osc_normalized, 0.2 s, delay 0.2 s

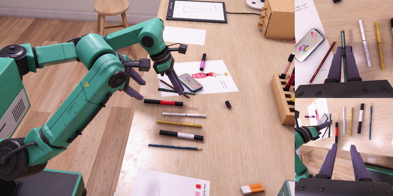R 545 22 212, 32 49 -81, -6 -84 -54, 32. L 657 219 57, 48 -7 -87, -5 -100 5, 9. Camera 652 -604 743, -10 74 -66, 99 13 -1

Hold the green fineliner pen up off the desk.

[0.038, 0.057, -0.093, 0.000, 0.000, 0.000, 0.20, -0.004, -0.183, 0.048, -0.207, 0.065, 0.060, 1.00]
